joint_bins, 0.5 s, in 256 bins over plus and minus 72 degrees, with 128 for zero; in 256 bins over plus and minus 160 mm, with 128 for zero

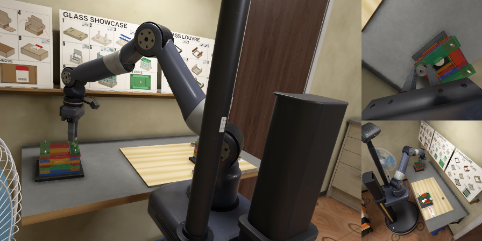R joints -36 49 63 0 67 -27, 511 332 115, 1 1 -100, -89 45 -1, 28. Torso joints 527. Base. Camera -428 488 463, 80 -54 -26, -52 -84 14

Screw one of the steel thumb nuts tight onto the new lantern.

128 128 128 128 128 230 42 128 128 128 128
